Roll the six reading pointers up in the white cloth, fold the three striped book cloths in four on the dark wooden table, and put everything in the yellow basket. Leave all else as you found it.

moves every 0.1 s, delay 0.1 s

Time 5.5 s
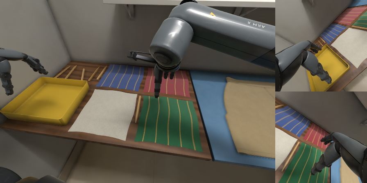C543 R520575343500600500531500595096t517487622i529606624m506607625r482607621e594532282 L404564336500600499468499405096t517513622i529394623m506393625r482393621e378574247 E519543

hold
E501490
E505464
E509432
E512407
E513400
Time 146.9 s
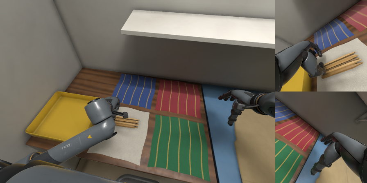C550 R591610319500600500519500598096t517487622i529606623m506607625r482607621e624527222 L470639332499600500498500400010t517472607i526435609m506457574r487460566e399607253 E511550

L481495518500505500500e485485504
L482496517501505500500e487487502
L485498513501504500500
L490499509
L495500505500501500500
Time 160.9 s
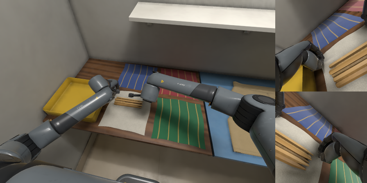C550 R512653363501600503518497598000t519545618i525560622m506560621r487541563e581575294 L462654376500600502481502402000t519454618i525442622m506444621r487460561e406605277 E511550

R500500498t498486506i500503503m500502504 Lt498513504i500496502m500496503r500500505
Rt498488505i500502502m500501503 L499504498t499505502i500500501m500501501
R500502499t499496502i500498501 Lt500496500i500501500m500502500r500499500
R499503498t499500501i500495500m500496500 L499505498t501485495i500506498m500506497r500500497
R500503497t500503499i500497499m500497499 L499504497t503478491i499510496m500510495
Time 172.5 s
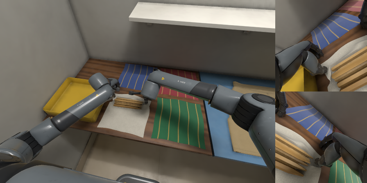C550 R512653365499600500518500598043t517516624i526578625m506574625r487540566e580574295 L462654377500600500481500402041t517483624i526425625m506426625r487459566e406605279 E511550

R501504502t501513499i499493499m500494499r500500498 L500505502t501485498i500506499m500506498r500500497
R501504503t502521496i499490498m500490497r500500497 L500505503t502477495i499510498m500510497
Rt503525494i499488498m500488496 L500504503t502475493i499511497m500511497r500500497
Rt502521494i499488498m500489497r500500497 Lt502481495i499510498m500510498r500500497
R501503501t499487503i500502501m500507502r500500503 L500503500t499514504i500494502m500495503r500500503
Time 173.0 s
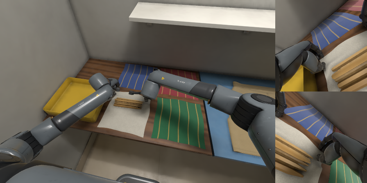C550 R512653365499600500518500598014t518535621i526568623m506564622r487540564e580574295 L462654378500600500481500402012t518463620i525435623m506435622r487459563e407605279 E511550

Rt498481505i501507502m500510504 L500502499i501490503
Ri501510503m500510503 Li501487504m500491503
Rt499490502i501508502 L500504500500500500500t499513502m500495501
Rt499493501i501506501 Lt499510502i500499500m500497501
R501504501t499494501 Lt499509501i500501499m500499500
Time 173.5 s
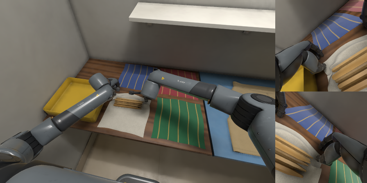C550 R512653366499600500518500598027t517526623i526569625m506570624r487540567e580574296 L462654378501600501481501402027t517473623i526427626m506430625r487459566e407605279 E511550

Rt500494501 Lt499509502i500502499
Ri500504501
R501505501t500499500i500501500 Lt500503501m500501500
Rt500508499i500495499m500497499r500500499 L500506500t500493499i500504499m500504499r500500499
R501505502t501515497i499491498m500494498r500500497 L500506501t500497500i500504500m500503500r500501500
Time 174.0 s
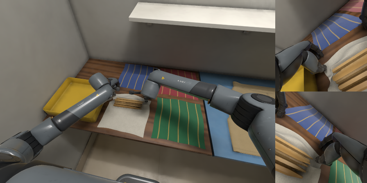C550 R512653366499600500518500598032t517523624i526572625m506571624r487540567e580574296 L462653378501600501481501402031t517476624i526429625m506429625r487459566e407605280 E511550

R501505503t502523494i499487497m500490497 L500506502t500494499i500503500m500502500
Rt503523493i499488497m500489497r500500497 L500505503t501486497i500506499m500506499r500500498
R501504502t502515495i499491498r500500497 Lt502476493i499511497m500510496r500500497
R500503501t498483505i501507503m500506503r500500503 L500505501t500502500i500499500m500500501r500500499
R500503500i501510503 Lt500511503m500496502r500500502
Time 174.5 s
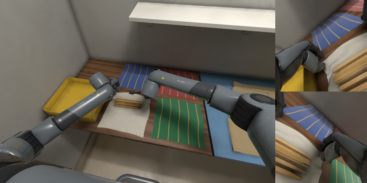C550 R513653366499600500518500598000t519547617i525558622m506558621r487540562e580574295 L462654379500600500481500402004t518459620i525439623m506439622r487460564e407605279 E511550

Rt498482505i501513504 Lt499515504i501492502r500500503
Rt499489502i501511502m500504501 Lt499511502m500495501
Rt500491502i501508502 L500505501t499509502i500499501
Rt500492501i501508501 Lt499509501i500501500
Rt500492501m500499500 Lt500508502i500501500m500501500
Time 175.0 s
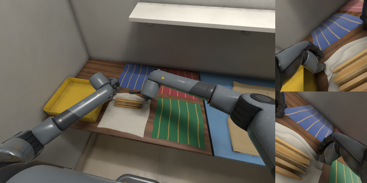C550 R512653367499600500518500598021t517529623i525567625m506567625r487540567e580574296 L462654379501600501481501402022t517471623i525432625m506432625r487460567e407605280 E511550

Rm500499500 Lt500508502m500501500
hold
Rt500495501i500503501
R501505500i500502501 L499505500
R501502500t500496501 L499503500
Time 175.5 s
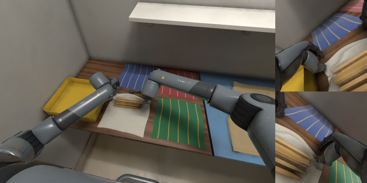C550 R512653367499600500518500598027t517525623i526570625m506567625r487540567e580574296 L463653379501600501481501402025t517474624i525433625m506433625r487460567e407605280 E511550

R501499501i500501500 L499499500
R501495501i500502500m500502500 L500495499t499504500
R500492501499499500500t499498501i500501500 L501492499499501500500t499508499i500495500m500495500
R499492500498496500500t500502500i500499499 L501492499498504500500t500502499
R497493500497494500500i500497499 L501493499497506501500t500499499m500496500
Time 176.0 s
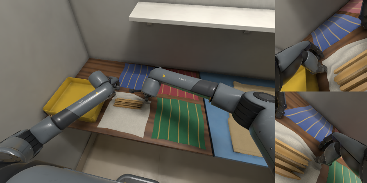C550 R513650366499600499517502599032t517521625i526572626m506568625r487540567e581573295 L463651378501600499480499402034t516481624i526431625m506430625r487460567e406604280 E511550

R496495500496494500500t500503499 L502494499497506502500
R494496500496494500500 L503495498496507502500
R493496499496493500500 L503496496496507501500
R492496499496493500500 L504496495496507501500
R492497499496494500500 L505496495496507502500
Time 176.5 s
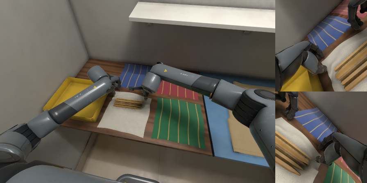C550 R510648366501600491505509600028t517524624i526569625m506569625r487540567e580571296 L463649377497600492468492406035t517479624i526428625m506428625r487460567e405600283 E511550

R492497500496494500500 L505497496496507502500
R492498500496493500500 L504498496496506501500
R491499500496493500500 L504499496496506501500
R492499500496494500500 L505498497496507502500
R493499501496494500500 L505499498496507502500
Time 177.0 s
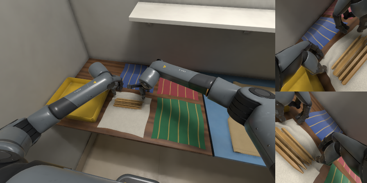C550 R505647365502599484493516598028t517524624i526569625m506569625r487540567e577571297 L466647374493599485457484411035t517479624i526428625m506428625r487460567e405598287 E511550

R494501501496494500500 L505501499496506502500
R495504501496494500500 L504504499497506502500
R496506501496494500500 L504506499497506501500
R496507501497495500500 L504506500497505501500
R497507501498496500500 L503507500498504502500
